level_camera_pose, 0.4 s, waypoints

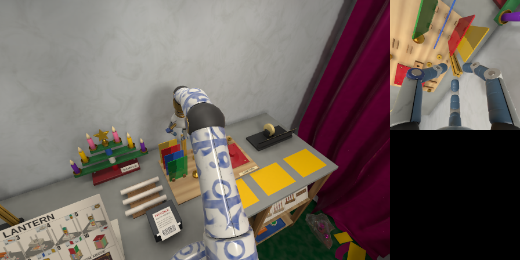R -72 632 714, -9 98 18, -44 -20 88, 35, tips 0 -26 146, 22 13 146, -22 13 147. Base. Camera 858, 0 65 76, 100 0 0
R482658429491598518456480588035t500500500i500500500m500500500 B500500500

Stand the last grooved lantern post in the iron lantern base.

Rm500501500 B500476500
